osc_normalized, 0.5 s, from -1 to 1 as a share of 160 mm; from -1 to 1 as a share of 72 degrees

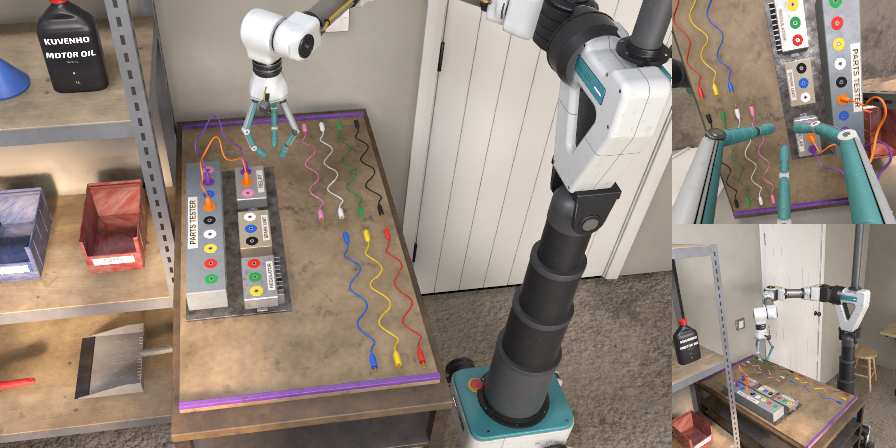R 607 -274 217, -1 1 -100, 76 -65 -2, 32, tips 0 -22 200, 19 11 200, -19 11 200. Base. Camera 682 1005 1229, -12 -71 -70, -99 15 2

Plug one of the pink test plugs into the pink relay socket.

[-0.490, -0.094, -0.604, 0.132, 0.053, -0.493, 0.81, 0.000, 0.052, -0.010, -0.056, -0.038, -0.019, 0.048, -0.034, -0.013, 0.000, 0.000, 0.000]
